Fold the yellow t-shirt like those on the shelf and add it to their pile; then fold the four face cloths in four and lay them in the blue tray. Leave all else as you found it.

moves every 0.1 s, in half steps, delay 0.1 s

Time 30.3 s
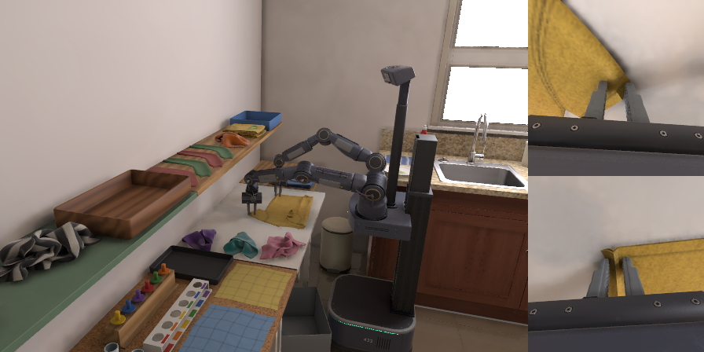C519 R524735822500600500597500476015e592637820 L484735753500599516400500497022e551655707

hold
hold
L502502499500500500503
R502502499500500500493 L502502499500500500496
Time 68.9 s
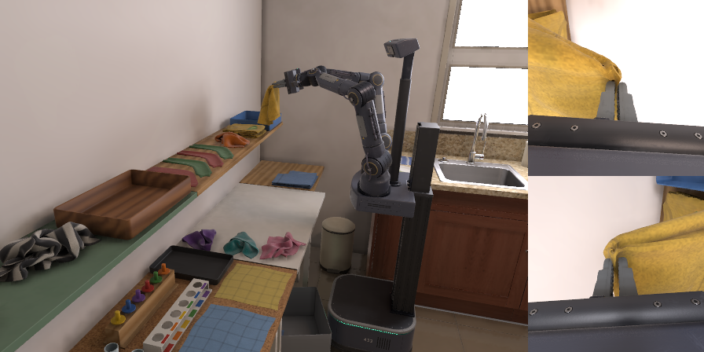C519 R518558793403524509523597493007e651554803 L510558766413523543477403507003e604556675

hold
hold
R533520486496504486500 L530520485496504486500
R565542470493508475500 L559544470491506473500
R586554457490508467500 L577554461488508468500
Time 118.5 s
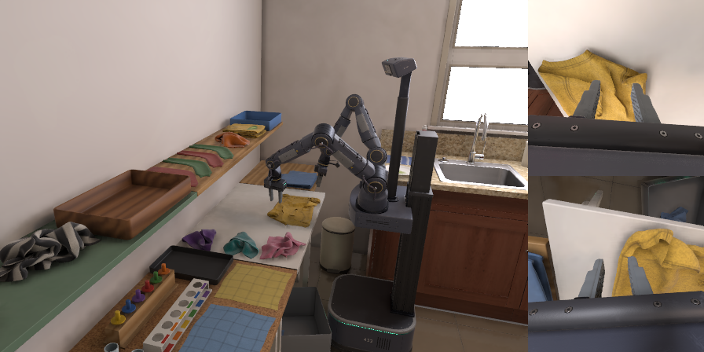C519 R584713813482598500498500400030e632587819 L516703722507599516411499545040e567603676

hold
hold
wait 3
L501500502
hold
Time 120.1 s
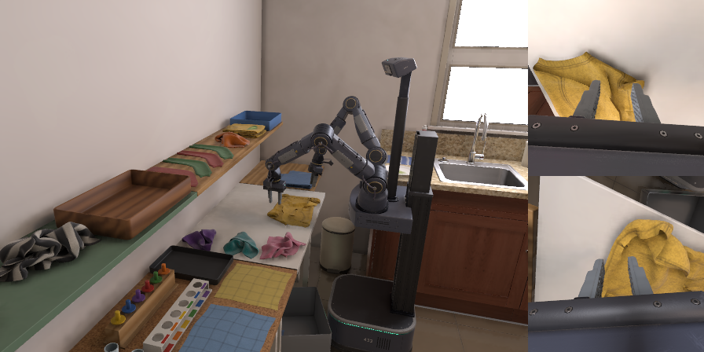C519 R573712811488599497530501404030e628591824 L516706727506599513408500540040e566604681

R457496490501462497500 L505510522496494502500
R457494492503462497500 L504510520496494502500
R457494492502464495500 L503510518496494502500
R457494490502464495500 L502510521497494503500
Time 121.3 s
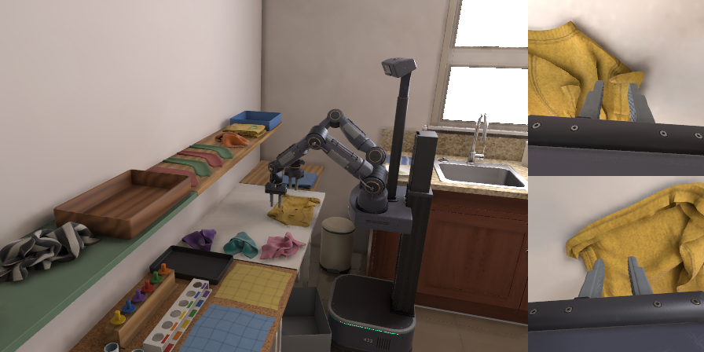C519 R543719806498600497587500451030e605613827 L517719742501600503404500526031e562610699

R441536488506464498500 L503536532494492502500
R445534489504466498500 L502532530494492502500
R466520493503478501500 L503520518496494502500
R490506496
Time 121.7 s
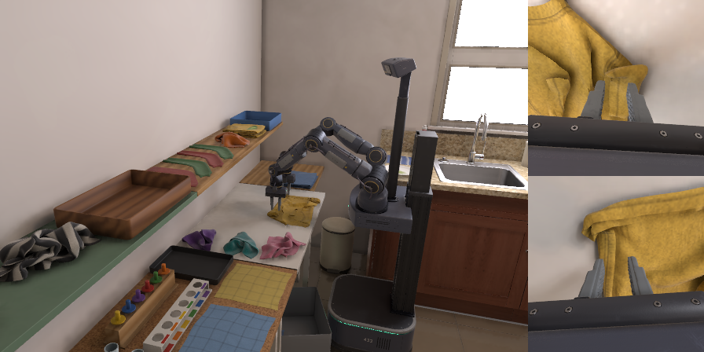C519 R532726804500600500596500472030e596624823 L518726748500600500402500521028e561615707

hold
R502498499
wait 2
R500498500
hold
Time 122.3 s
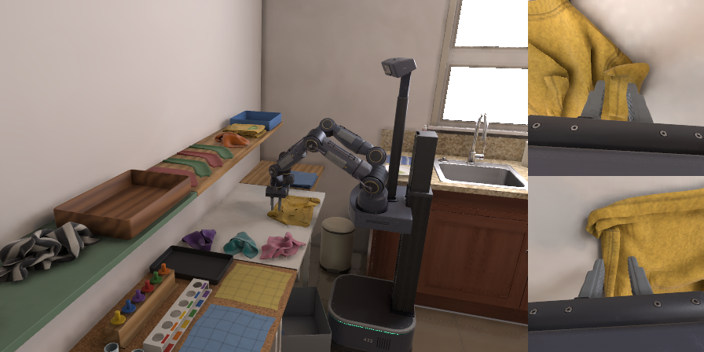C519 R532726804500600500596500472030e596624823 L518726747500600500402500521028e562615707

hold
R502498499
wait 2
R501506502 L503506497500500500505
R500514504 L504512494500500500510
R501518506 L506516493
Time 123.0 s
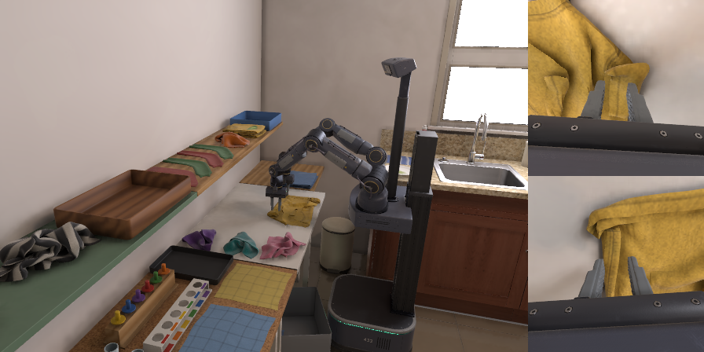C519 R532726804500600500596500472030e595625823 L518726747500600500402500521028e561616707

R501518506 L506516493
R500518504 L505518496
R501522502 L503522497
R502522499 L502522499
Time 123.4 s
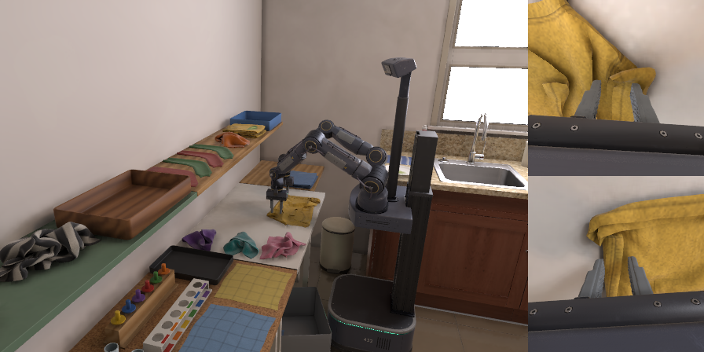C519 R531731805500600500596500472030e594628823 L519731746500600500402500521038e560618708

R502522499 L502520499
L502512499
R502504499
hold
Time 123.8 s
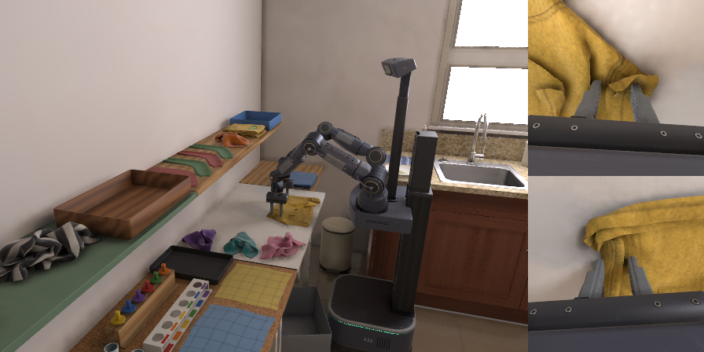C519 R531734806499600500596500472030e593629823 L519734746500600500402500521038e559620708

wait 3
R501498497500500500490 L502500499500500500490
L502500499500500500490
L502500499500500500490
hold
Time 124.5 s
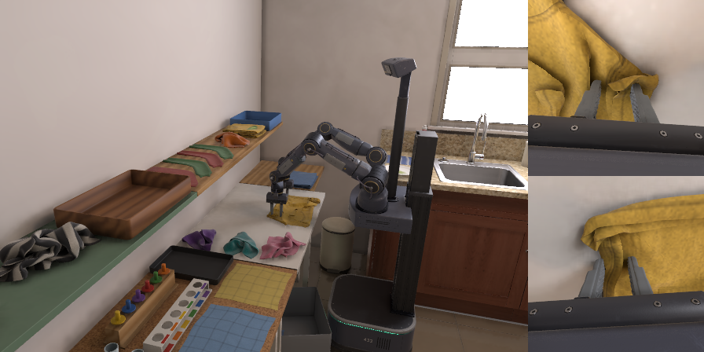C519 R531734805500600500596500472030e593630823 L519734746500600500402500521028e559620708

L502498499500500500496
hold
hold
hold
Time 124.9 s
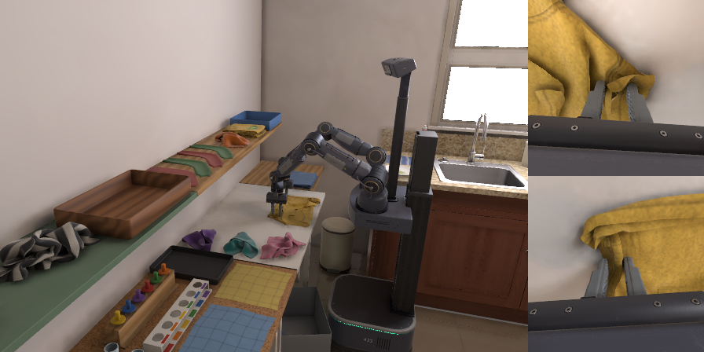C519 R531734805500600500596500472020e593630823 L519734746500600500402500521025e560619708

R502498499500500500490 L502500499500500500490
L502500499500500500490
L502500499500500500497
hold
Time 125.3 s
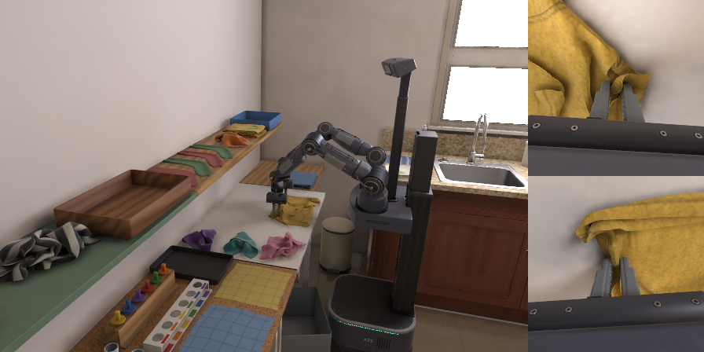C519 R531734805500600500596500472011e593630823 L519734746500600500402500521012e559620708

R502500499500500500495 L502498499500500500494
R502500499500500500495 L502498499500500500494
hold
hold
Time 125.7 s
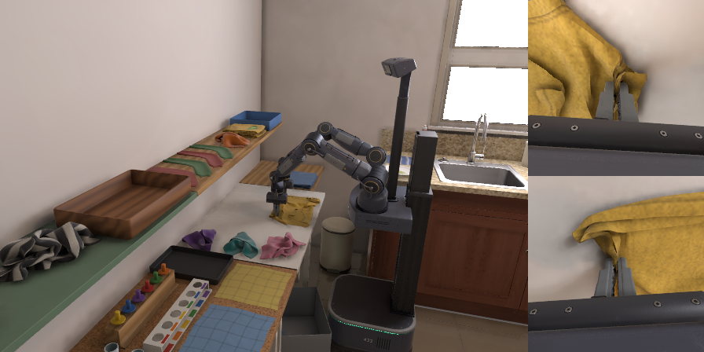C519 R532734805500600500596500472004e593630823 L519734746500600500402500521005e560619708

hold
L501500497500500500490
hold
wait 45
R506486498 L504480498
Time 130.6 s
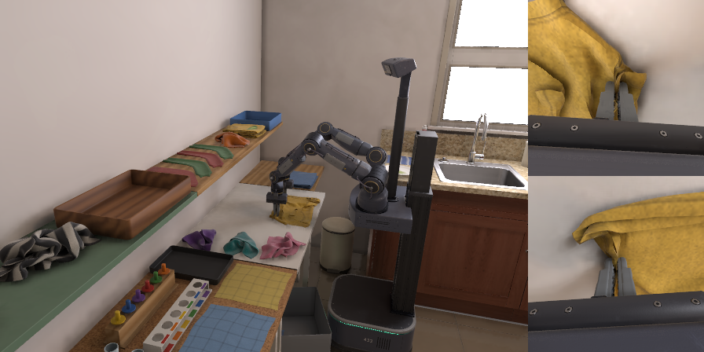C519 R532734805500600500596500472004e593630823 L519734746500600500402500521004e559620708

R508476499 L506462499
R510468498 L508450499
R512470497501500502500 L512452497501500502500
R519474494503500507500 L529456492503500507500
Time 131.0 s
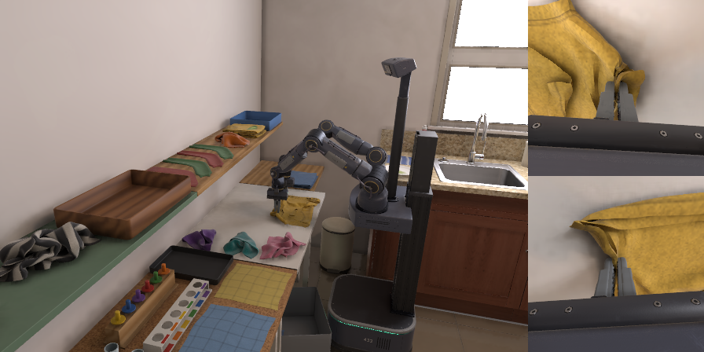C519 R533729805499600500596500472004e595625824 L520726746499600500402500521004e562613706

R530476494506500515500 L549460488504500514500
R538476492505500517500 L561460485505500517500
R538478492505500517500e531452502 L561464485506500519500
R532492493504500516500 L559486486504500516500
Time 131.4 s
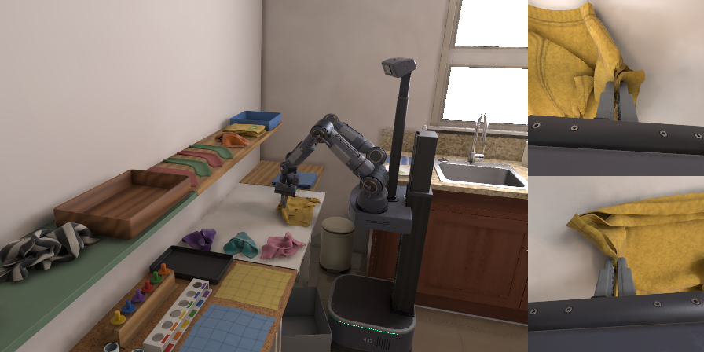C519 R540724803487599504595514472004e601615824 L532717743487599504403486521004e572600704

R525506493504500514500 L559506486503500512500
R522514495503500512500 L555518487502500510500
R521512493503500512500 L556520489503500512500
R524510494505500511500 L558520488503500512500
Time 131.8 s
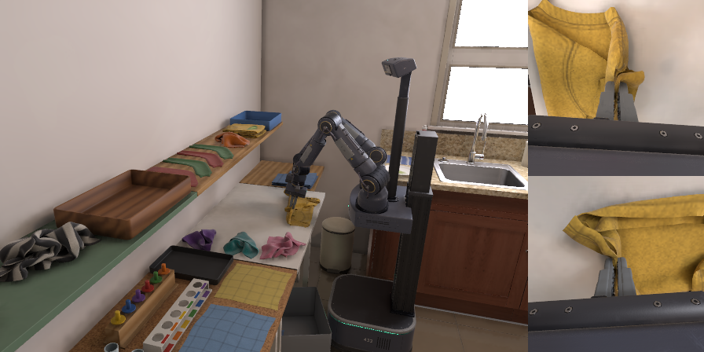C519 R545727802478597506594522473004e603610821 L544721740479598506405478521004e580594710

R522510495504500509500 L555518487503500512500
R516508496 L535510491
hold
hold
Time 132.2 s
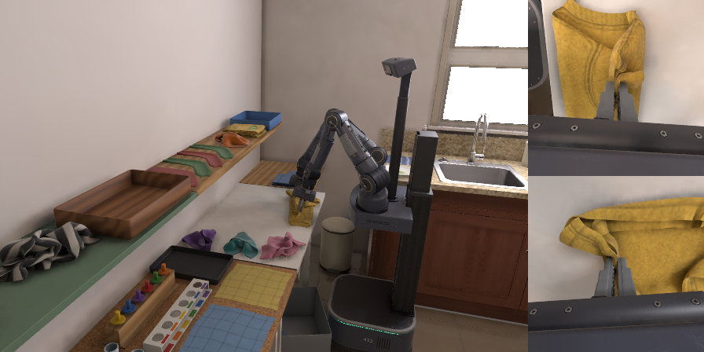C519 R547729802476597507593526473004e603608818 L550723739475597507406474520004e587593719

hold
hold
hold
R498498501 L496498500499500498500
R488492503497500488500 L470492506497500488500
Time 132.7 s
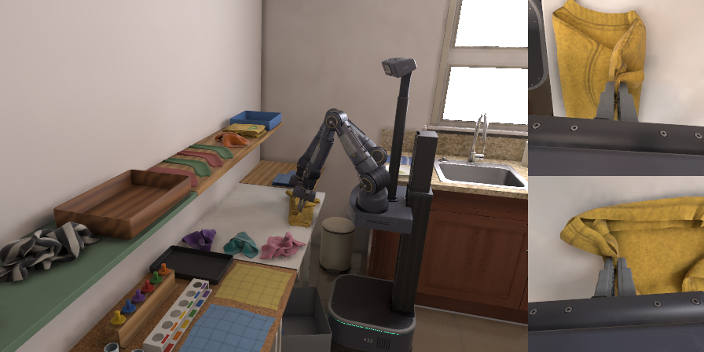C519 R547728802476597507593525473004e603608818 L549723739476597507405475520004e587593718

R476488506493500475500 L439482511493500475500e418526409
R470486506490500467500 L417472514490500467500e412542411
R471486504488500468500 L418472516492500466500
R471494504492500477500 L426494516494500470500
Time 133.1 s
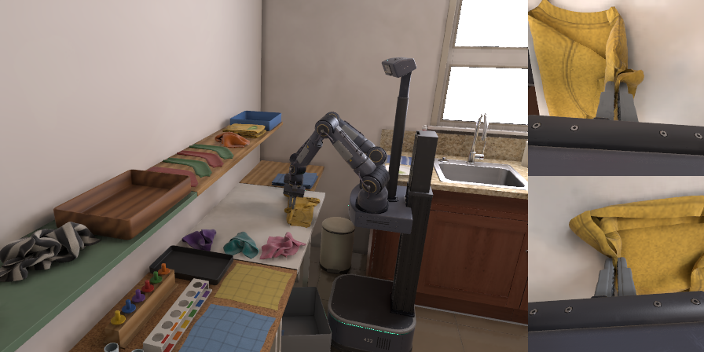C519 R541726803495600502596505472004e600617824 L535719742495600501402495521004e571600703

R467504505 L433522516494500476500
R466512506499500498500 L437540516494500481500
R466512508 L439540515495500483500
R471514508 L451534512496500486500
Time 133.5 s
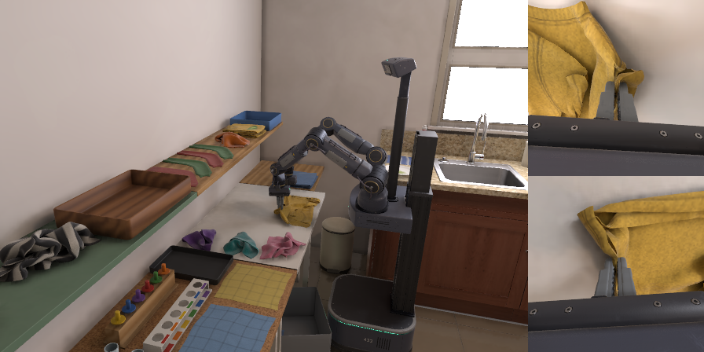C519 R534728805500600500596500472004e596624824 L521725746512599497403512521004e560618706

R475514507 L465528509497500493500
R478514505 L473524507498500496500
R481514506 L475524507499500498510
R486510504 L480516504502500506508
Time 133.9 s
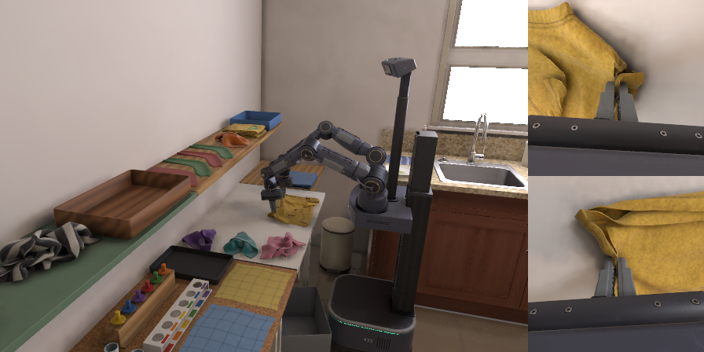C519 R529732806500600500596500472004e593629823 L514731748516599495404516521004e556629709

L488508503504500514521
L493500503505498517500
L493500503506500519500
L482502503504500516500
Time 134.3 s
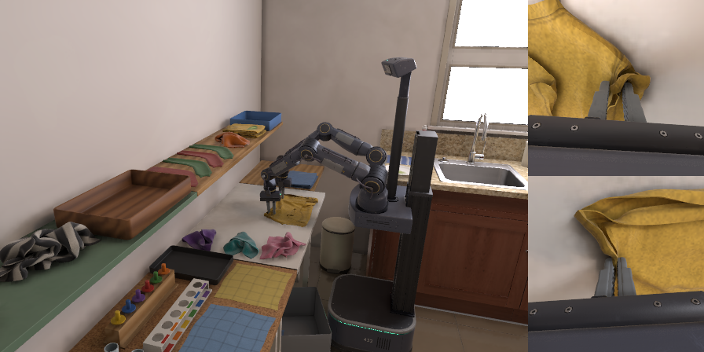C519 R529732806500600500596500472004e593630822 L512732748505600499402506521025e557626708

L473500507503500512500
L465500510502500510500
L463500511502500510500
L463500509504500509500
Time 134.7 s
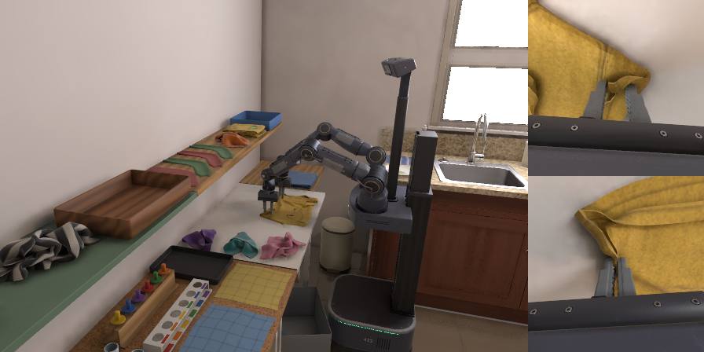C519 R528732806500600500596500472004e593630822 L504732751497600500402497521025e556628710

L463500509504500509500
L463500509503500512500
L467498510502500510504
L481478502
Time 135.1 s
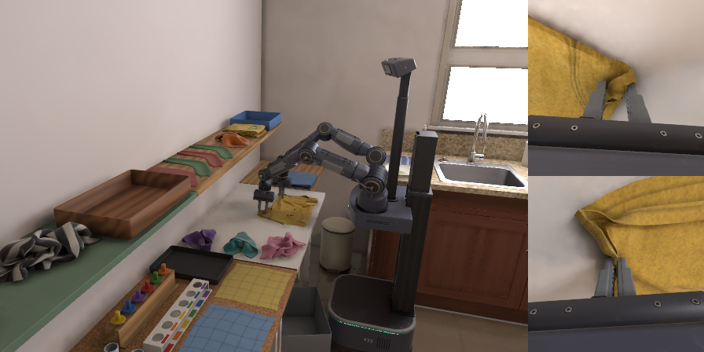C519 R528732806500600500596500472004e593630822 L497733753491600502403491521025e555631711

L499454492502500504509
L510440487
L512440486
L507460491
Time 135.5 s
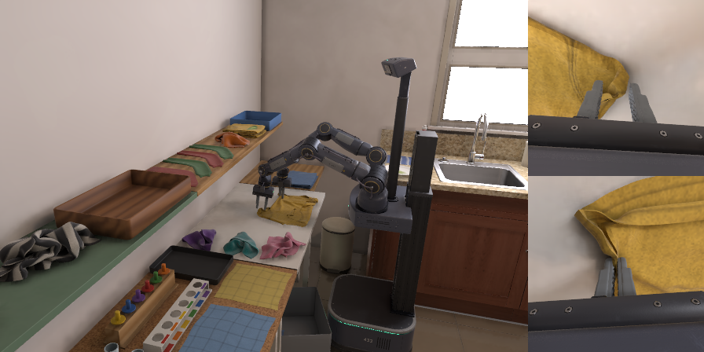C519 R529732806500600500596500472004e593630822 L498721750489599503403489521034e558623708

hold
hold
hold
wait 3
L492522512504490494500
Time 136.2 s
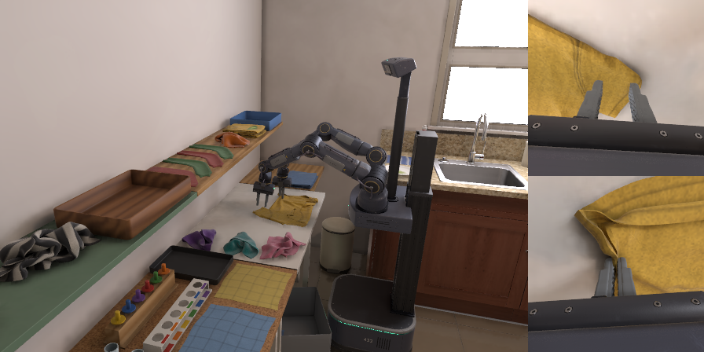C519 R528732806500600500596500472004e593630822 L498721750490599503403489521034e558622707

L479544526510482487500
L471558534512476482500
L472554531511478485500
L487538521508486492500
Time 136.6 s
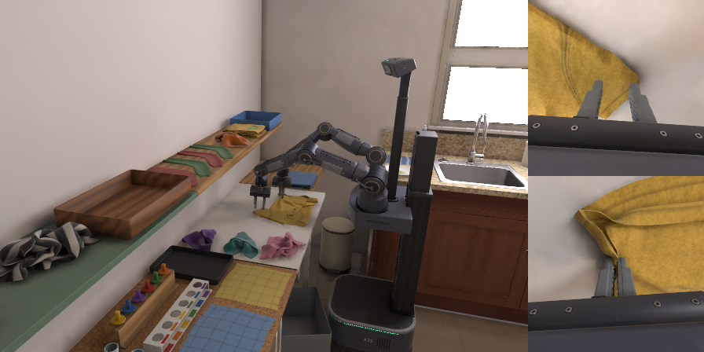C519 R528732806500600500596500472004e593630822 L493731756499600509400499506034e553640712

L496522506
L500512500
L502512499500500500500
hold
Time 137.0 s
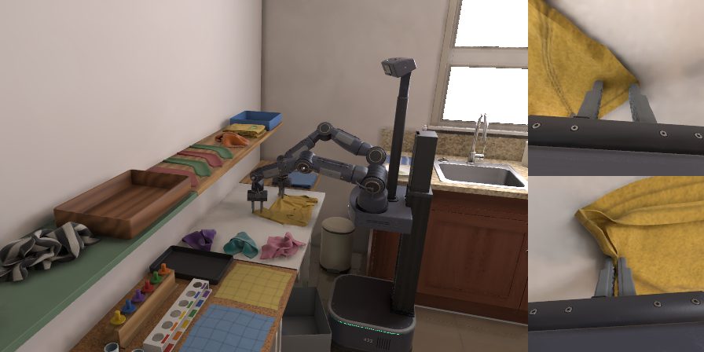C519 R529732806500600500596500472004e593630822 L492735757500599510400500504034e553645713

hold
hold
L502504499500500500490
hold
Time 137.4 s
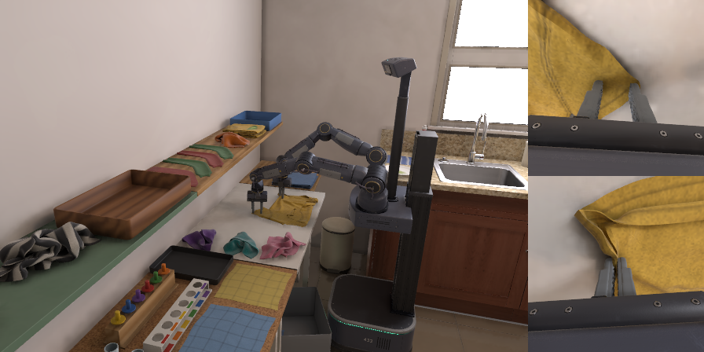C519 R529732806500600500596500472004e593630822 L492735758500599510400500504034e553645713

hold
L504504498
hold
hold
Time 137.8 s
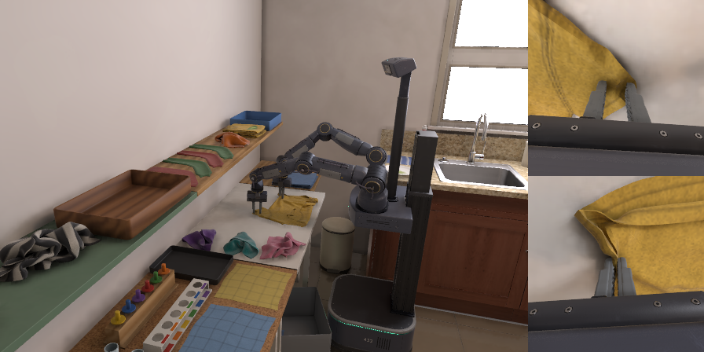C519 R528732806500600500596500472004e593630822 L492735758500599510400500504025e553646713

L504504498500500500490
L504504498500500500490
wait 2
L504504498500500500493
hold
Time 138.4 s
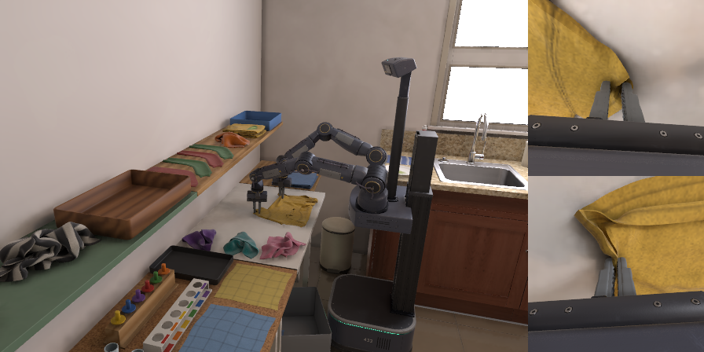C519 R528732806500600500596500472004e593630822 L492735758500599510400500503015e553645713

hold
hold
L504504498500502500495
hold
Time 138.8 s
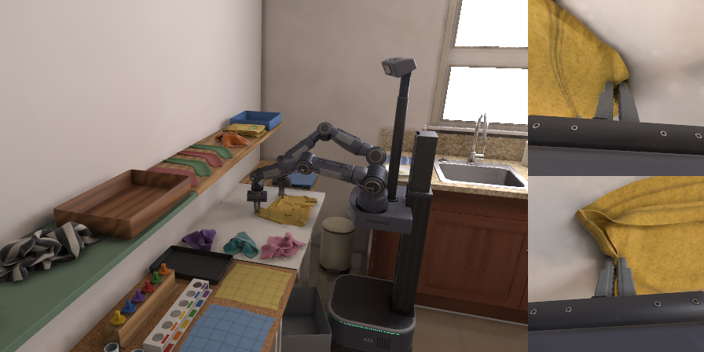C519 R528732806500600500596500472004e593630822 L492735758500599510400500504002e553646713

hold
L506504498500500500500
hold
L504504498
hold
